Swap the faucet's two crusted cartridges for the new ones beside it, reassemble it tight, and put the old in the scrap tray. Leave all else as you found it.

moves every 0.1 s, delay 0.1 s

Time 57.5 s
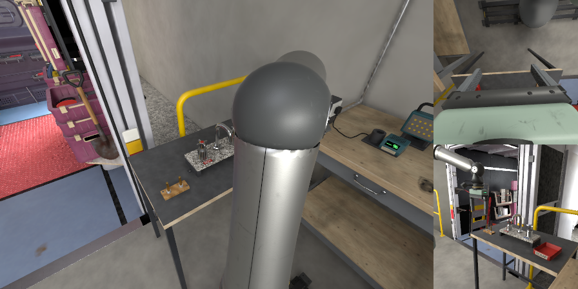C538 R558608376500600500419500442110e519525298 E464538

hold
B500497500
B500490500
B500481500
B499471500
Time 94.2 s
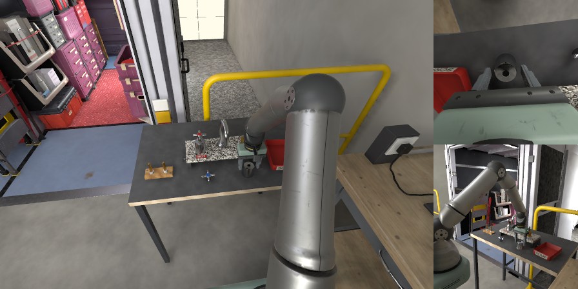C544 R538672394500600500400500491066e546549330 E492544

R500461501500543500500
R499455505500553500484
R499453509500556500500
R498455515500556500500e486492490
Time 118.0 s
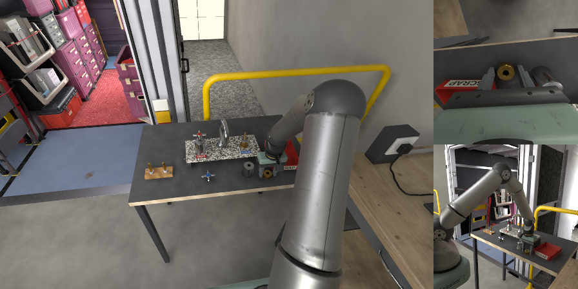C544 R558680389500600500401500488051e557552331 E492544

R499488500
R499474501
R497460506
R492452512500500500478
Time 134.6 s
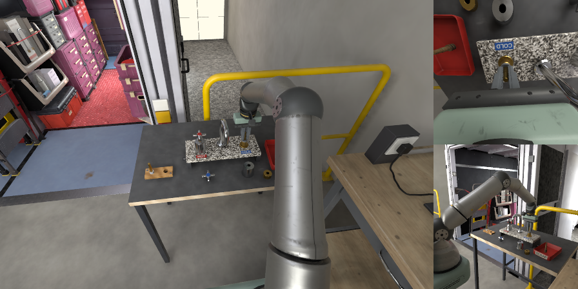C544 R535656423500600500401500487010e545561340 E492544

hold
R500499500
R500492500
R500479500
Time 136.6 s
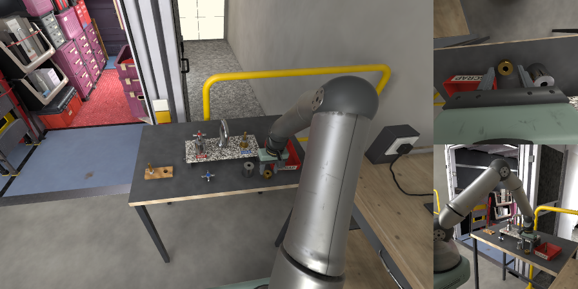C544 R558674389500600500401500488050e558549327 E492544

hold
hold
hold
R500506500
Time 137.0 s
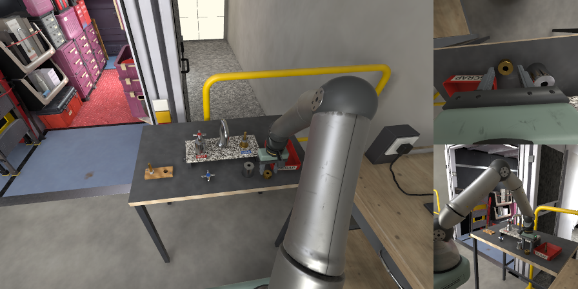C544 R558674389500600500401500488050e558549328 E492544

R500512501
R500513501
R500511500
R500506500
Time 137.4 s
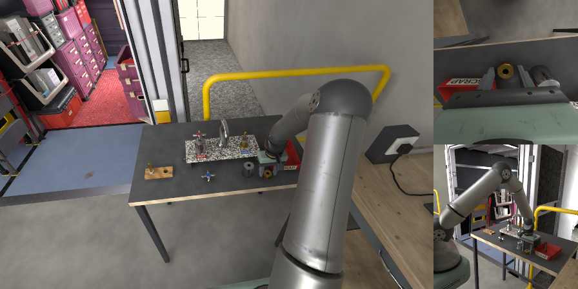C544 R558679389500600500401500488050e558551330 E492544

hold
hold
R500500500500499500460
R500500500500499500460
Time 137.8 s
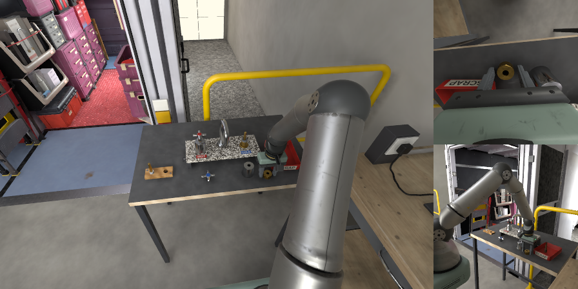C544 R558680389500600500401500488050e558552330 E492544

R500500500499500500464
hold
R500498500
R500486500
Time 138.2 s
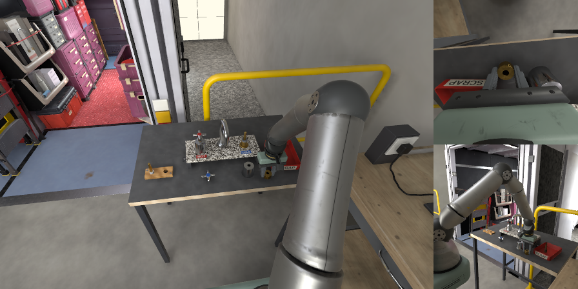C544 R558680389500600499401500487034e558552331 E492544

R500473500501496500500
R499464501500478500500
R498460503500458500500
R498459505500449500500
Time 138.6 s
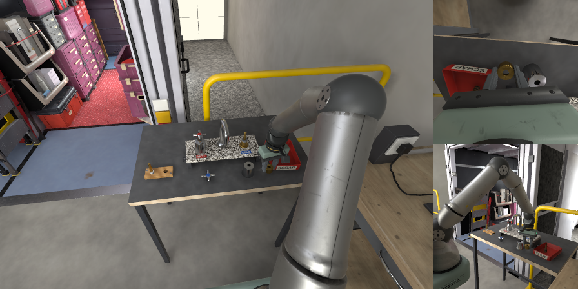C544 R558667390500600500407500464034e559547325 E492544

R496460506499446500500
R493461511500446500500
R490463514500446500500
R486467519500446500500e511506501
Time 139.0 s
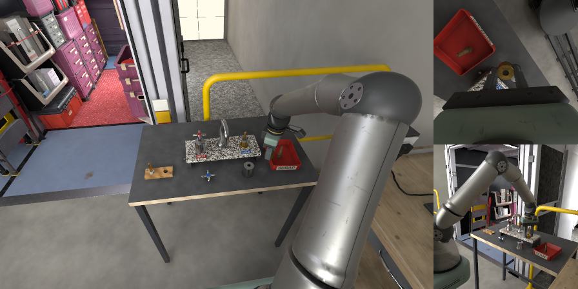C544 R556649393500600500463500407034e564542318 E492544

R483474524500446500500
R480484529500446500500
R477493532500446500500
R476501533500446500500
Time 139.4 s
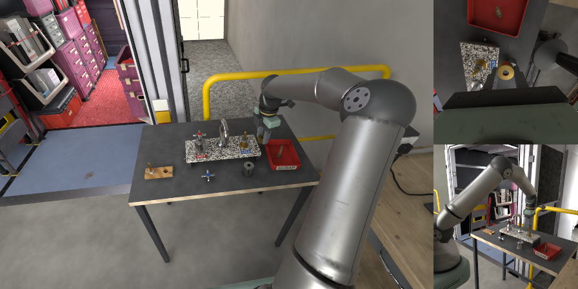C544 R547639405500600500545500411034e568547321 E492544

R476505532500446500500
R479507529501446500500
R482506525501446500500
R487504518500447500500
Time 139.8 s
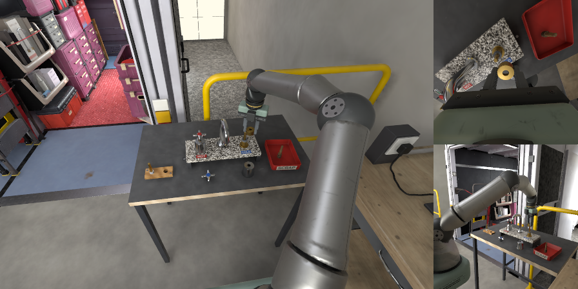C544 R538641418500600500596500474034e567561334 E492544

R491503512500450500500e502520512
R496501506500469500500
R500500501500490500500
hold
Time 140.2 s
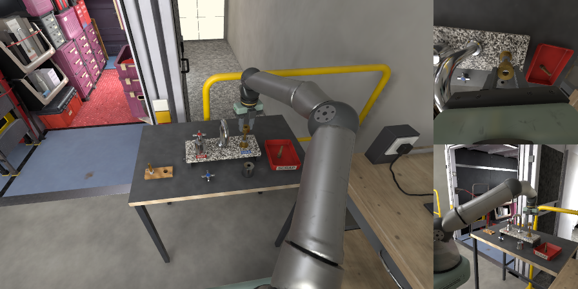C544 R534642423500600500595500531034e567569340 E492544

hold
R500511500
R500523500
R500529500
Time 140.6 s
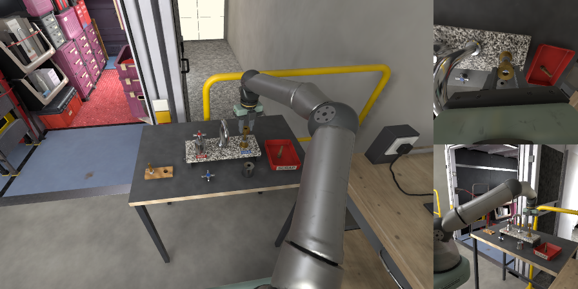C544 R535646423500600500595500531034e567570340 E492544

R500529499
R500525500
R500517501
R500508500
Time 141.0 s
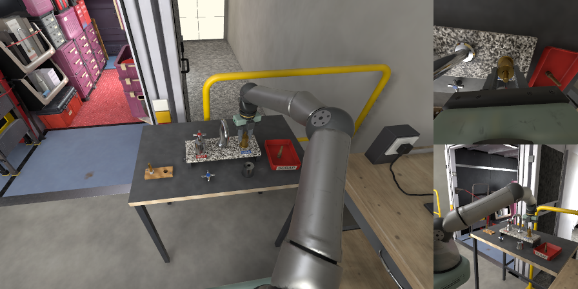C544 R535658423500600499595500531034e568575342 E492544

R499503499
hold
hold
R499503499500524501500
R499503499501548501500
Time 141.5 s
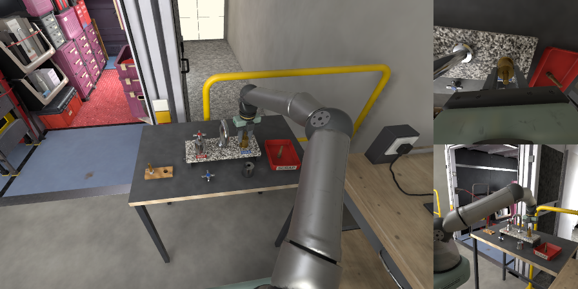C544 R535658423500600500597500526035e568575343 E492544

R499503499500556500500e492492499
R499503499500558500500
R499503499500558501500
R499502499500557501500
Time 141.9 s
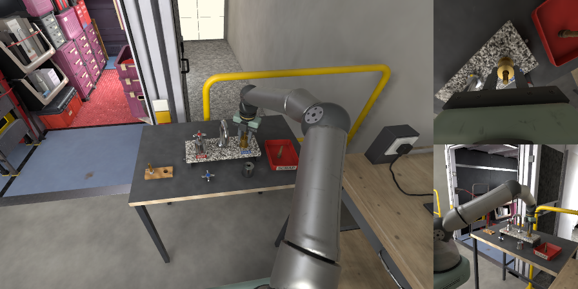C544 R535659423500600501583500444035e564571342 E492544

R499502499500558501500
R499502499500558501500
R499502499500557501500e489495500
R500502499500558501500
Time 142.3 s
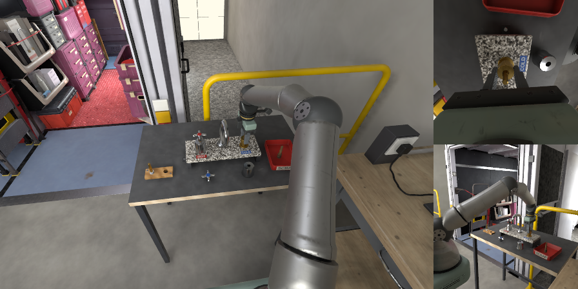C544 R535659423500600500510500401034e558567342 E492544

R500502499500558501500
R500502499500558500500
R500502499500558500500
R500502499500558500500
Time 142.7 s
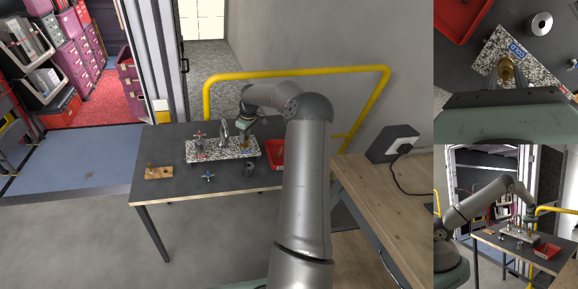C544 R535658423500600500430500429034e552564341 E492544

R500502499500558500500
R500502499500558500500e487496500
R500502499500558500500
R500502499500557500500
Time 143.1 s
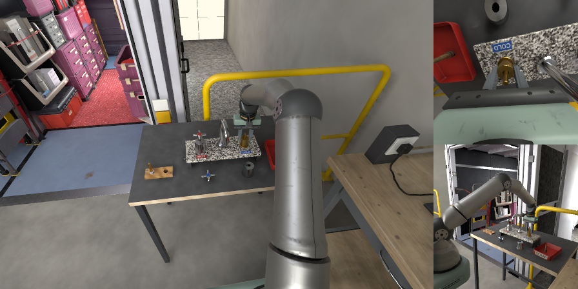C544 R535659423500600500400500509034e545563341 E492544

R500502499500558500500
R500502499500558500500
R500502499500558500500
R500502499500558500500
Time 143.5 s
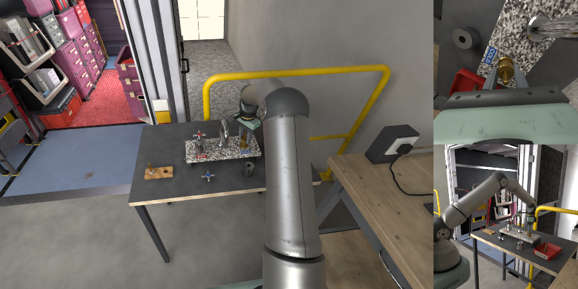C544 R535659423500600500435500576034e538561341 E492544

R500502499500558500500
R500502499500558500500e487501500
R500502499500558500500
R500502499500558500500
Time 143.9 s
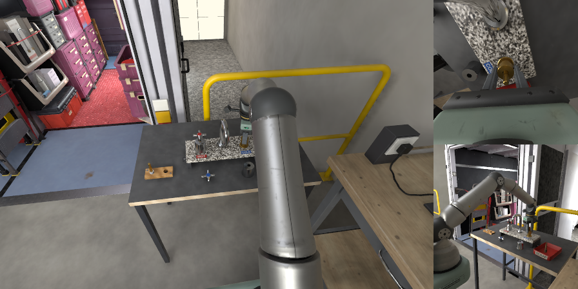C544 R535659423500600500528500596034e532561341 E492544

R500502499500558500500
R500502500500557500500
R500502500500558500500
R500502500500554500500
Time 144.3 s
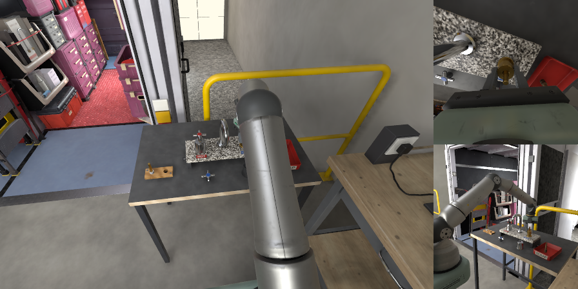C544 R535659423500600500591501540034e525562341 E492544

R500501500500533500500
R500501500500512500500
hold
hold
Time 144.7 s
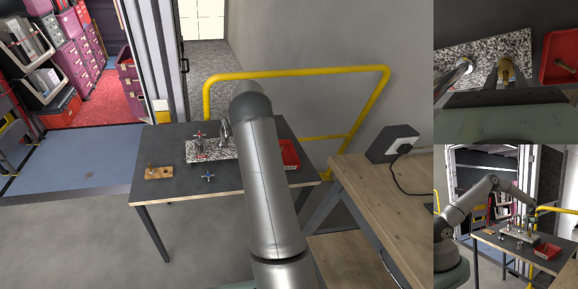C544 R535659423500600500600500501034e521564341 E492544

R500502500500500500510
hold
hold
hold
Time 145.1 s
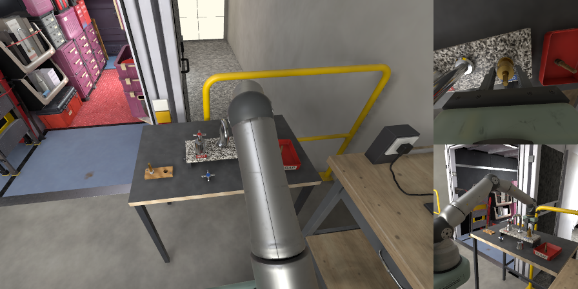C544 R535659423500600500600500501044e521564341 E492544

R500499500500496500500
R500499500500476500500
R500498500500455500500
R500499500500446500500
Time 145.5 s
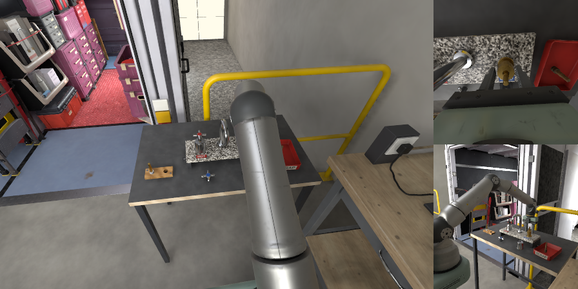C544 R535659423500600500597500526044e522563341 E492544

R500499500501445500500e518495499
R500500500500445500500
R500500500500445500500
R499500500500444500500
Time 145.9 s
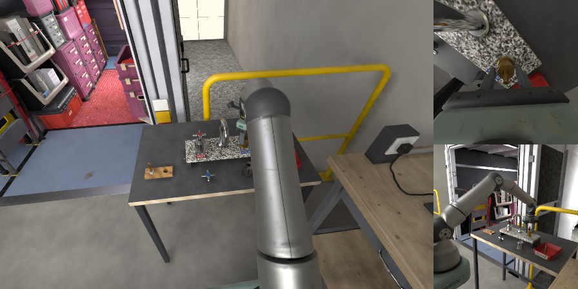C544 R535659423500600500544500590044e529561341 E492544

R500500499500444500500
R501500500500445500500
R500500501500445500500
R500500500500445500500
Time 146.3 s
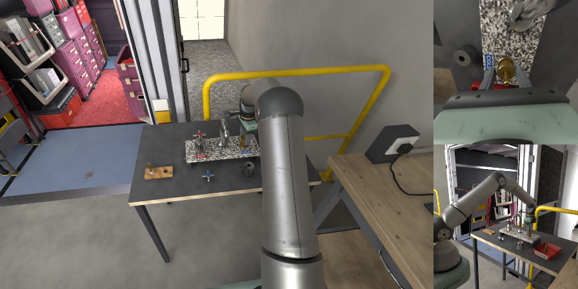C544 R535659423500600500460500592044e535561341 E492544

R500500500500444500500
R500500500500444500500e518502501
R500500500500445500500
R500500500500445500500
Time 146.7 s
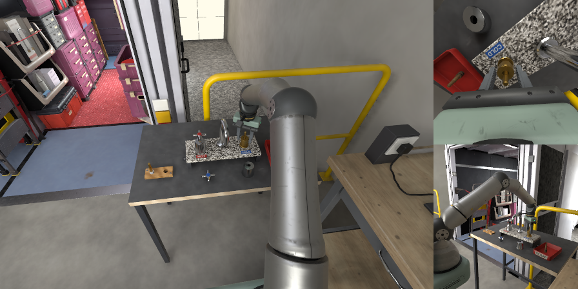C544 R535659423500600500405500530044e542562341 E492544

R500501500500444500500
R500501500500444499500
R500500500500445499500
R499499500500445500500
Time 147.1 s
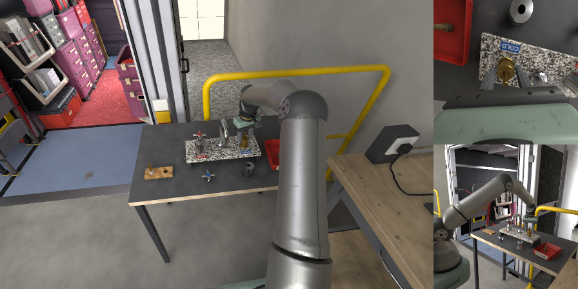C544 R535659423500600500415500447044e548563341 E492544

R500500500500444500500e517507501
R500501500500444500500
R500500500500445500500
R500500500500445500500
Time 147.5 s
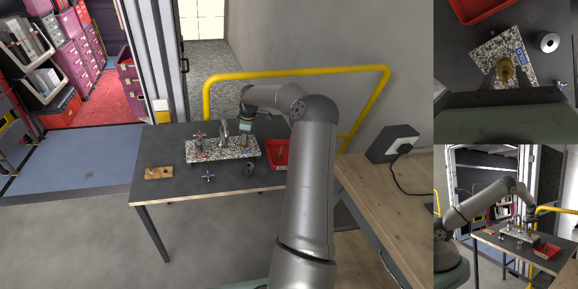C544 R535659423500600500485500401044e555566341 E492544

R500500500500444499500
R500500500500444500500
R500500499500445500500
R500501500500445500500e514510501
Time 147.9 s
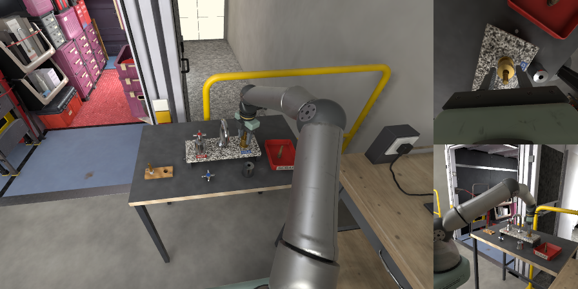C544 R535659423500600500565500424044e561569342 E492544

R499500500500444500500
R501500500500444500500
R500500500500447500500
R500501500500460500500
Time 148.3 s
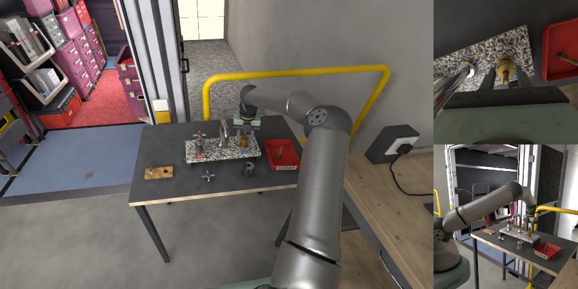C544 R535659423500600500600500499044e566573342 E492544

R500500500500475500460
R500500500500488500460
R499500500500497500465
hold
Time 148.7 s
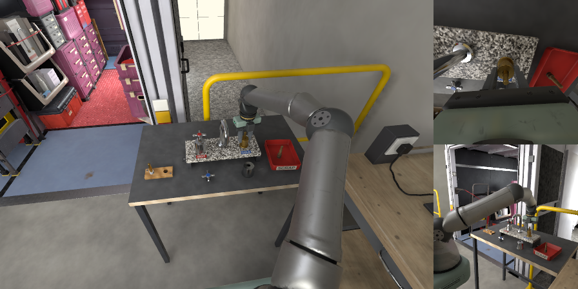C544 R535659423500600500595500532035e568575343 E492544

R499500500500504500500
R499501500500525500500e498499500
R499501500500546500500
R499502500500555500500
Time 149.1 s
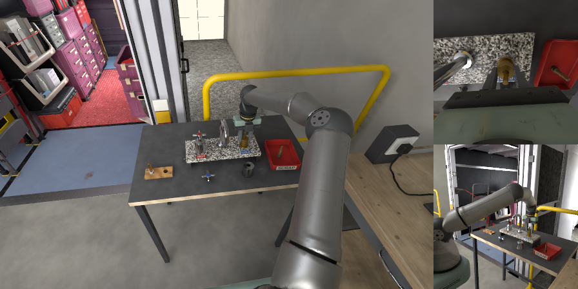C544 R535659423500600500600500506035e568575342 E492544

R499502500500558500500
R499502500500558500500
R500502500500557500500
R500502500500557500500
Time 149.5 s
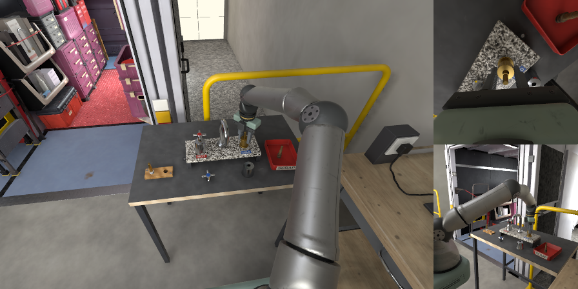C544 R535659423500600500568500427035e562570342 E492544

R500502500500557500500e490493499
R500502500500557500500
R500502500500557500500
R500502499500557500500
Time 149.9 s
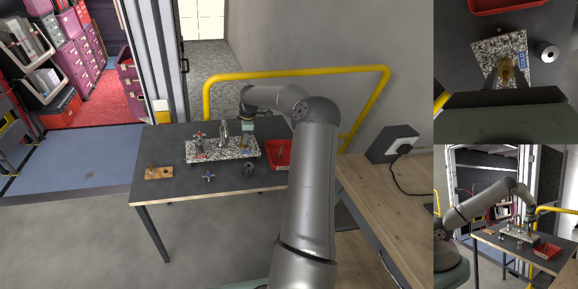C544 R535659423500600500487500401035e557567342 E492544

R500502499500557500500
R500502499500557500500
R500502499500557500500
R500502499500557500500
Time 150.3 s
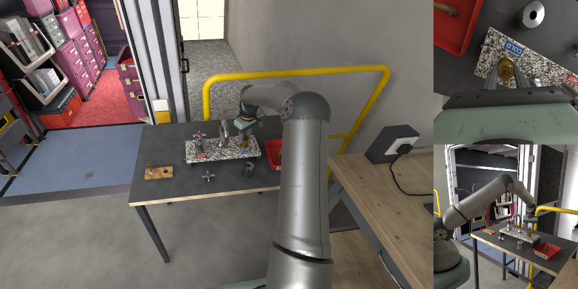C544 R535659423500600500416500446035e550564342 E492544

R500502499500557500500e487497499
R500502499500557500500
R500502499500557500500
R500502499500557500500
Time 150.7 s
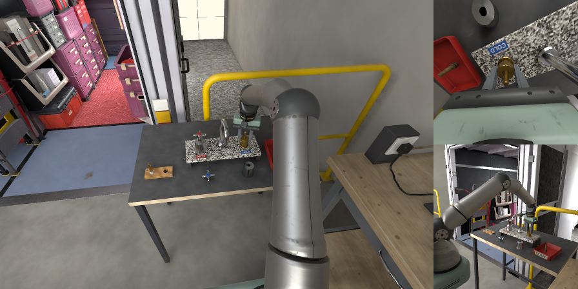C544 R535659423500600500405500531035e544562341 E492544

R499502499500557500500
R499502499500557500500
R499502499500557500500
R499502499500557500500e487500500
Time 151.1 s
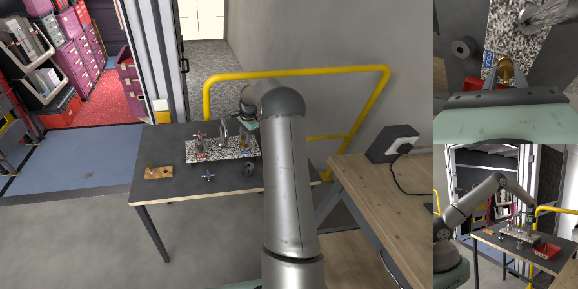C544 R535659423500600500463500593035e536561341 E492544

R499502499500557501500
R499502499500557501500
R499502499500557500500
R499502500500557500500
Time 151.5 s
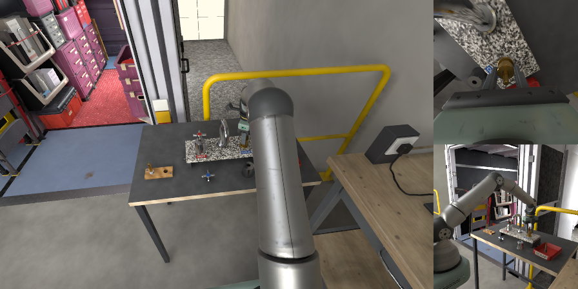C544 R535659423500600500548500588035e530561341 E492544

R500502500500557500500
R500502500500557500500
R500502500500553500500
R500502500500533500500
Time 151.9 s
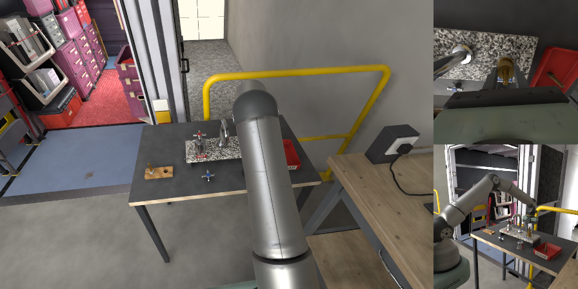C544 R535659423500600500596500529035e523563341 E492544

hold
hold
hold
R500502500500500500510
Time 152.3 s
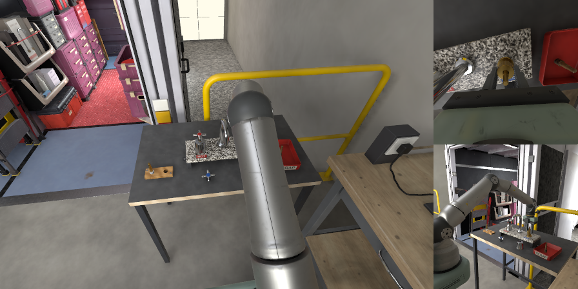C544 R535659423500600500600500500035e520563341 E492544

R500502500500500500509
R500501500
hold
R500499500500486500500
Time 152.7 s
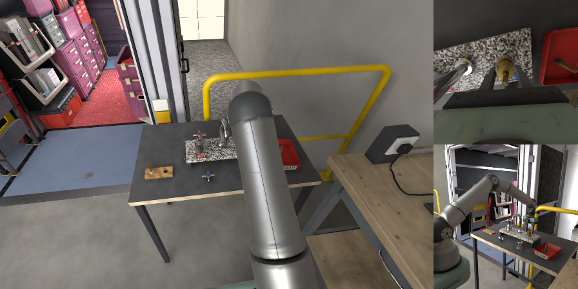C544 R535660423500600500600500500044e520564341 E492544

R500499500499464500500
R500499500500449500500
R500499500500445500500
R500499500500445500500e518496500
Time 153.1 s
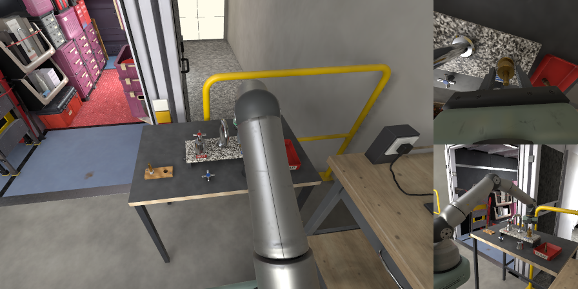C544 R535659423500600500583500555044e524563341 E492544

R500500500500445500500
R501500500500444500500
R500500500500444500500
R500500500500445500500
